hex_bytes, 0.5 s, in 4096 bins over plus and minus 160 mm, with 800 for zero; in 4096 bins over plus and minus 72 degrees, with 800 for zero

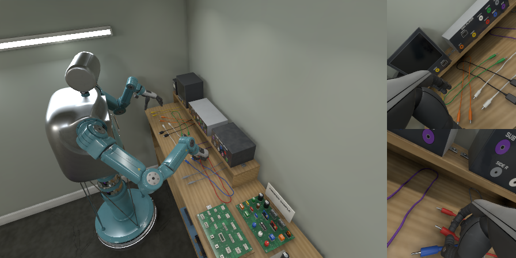R 2 911 838, -18 96 19, 98 16 12, 0, tips 17 36 106, 20 56 108, 7 44 64. L -314 757 1217, 0 100 0, -92 0 -40, 96, tips 15 12 123, 21 -106 124, 4 -106 125. Base. Camera 1743, -2 62 78, 100 4 0

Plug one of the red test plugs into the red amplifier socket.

4F36FB21980492ECA5FEA80D8517C280D7BE7CC80080C7F6800800800800800800000800800800800800800800800800800800800
